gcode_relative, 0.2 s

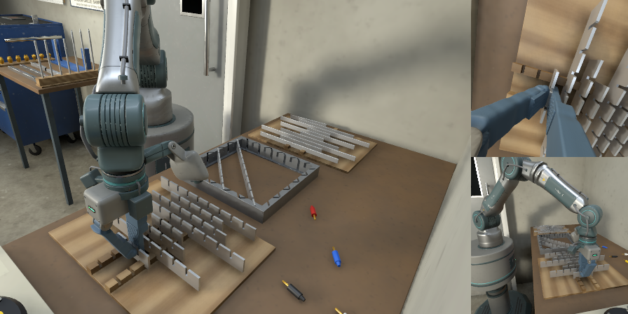R 550 -377 849, -1 1 -100, -9 100 1, 3. Base. Camera 954 -575 1273, -59 66 -47, 72 69 6

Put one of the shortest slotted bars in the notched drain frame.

G91 G1 X0.5 Y-0.2 Z9.1 A0.0 B0.0 C0.0 S0.0
